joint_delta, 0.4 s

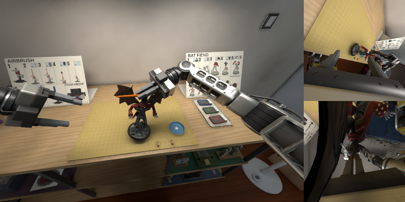R joints 68 23 -62 77 136 -76 88, 427 45 228, -45 85 -26, -79 -52 -32, 8. L joints -21 72 36 128 106 -71 -118, 362 277 197, 39 -59 -71, 38 -60 71, 85. Torso joints 390. Base. Head 0 40. Camera 124 0 452, 76 0 -64, 0 -100 0

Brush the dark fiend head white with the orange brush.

R497499500498502500502493 L499499499500499501499500 T501 B500500500
